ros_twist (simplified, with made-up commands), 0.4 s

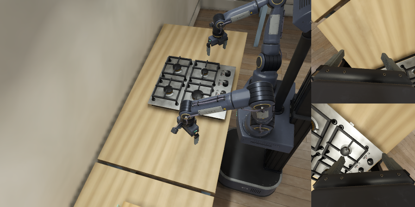R 377 -296 1021, 0 0 -100, -72 -70 0, 110. L 400 359 1022, 0 0 -100, 83 -56 0, 110. Base. Camera 220 990 2180, 28 -54 -80, -94 -32 -12

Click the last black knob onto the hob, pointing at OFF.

right_twist: {linear: {x: 0.056, y: -0.138, z: -0.001}, angular: {x: 0.01, y: 0.02, z: -0.38}}
right_gripper: {position: 0.110}
left_twist: {linear: {x: 0.000, y: -0.001, z: 0.001}, angular: {x: 0.00, y: 0.00, z: 0.00}}
left_gripper: {position: 0.110}
cmd_vel: {linear: {x: 0.000, y: 0.000}, angular: {z: 0.000}}
